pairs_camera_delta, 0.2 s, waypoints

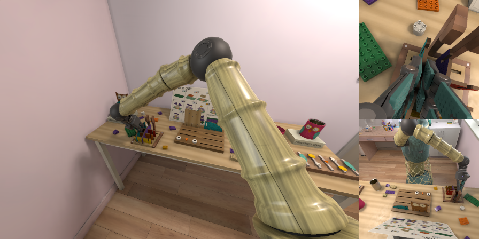R -266 52 808, 15 39 91, 97 14 -21, 5. Base. Head -8 33. Camera 571, 0 -84 -54

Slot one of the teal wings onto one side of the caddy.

position x=+0 y=+5 z=+4 rotation rx=+0.0 ry=+0.1 rz=-0.3 grip=-5 | base forward=+0 left=+0 turn_left=+0.0
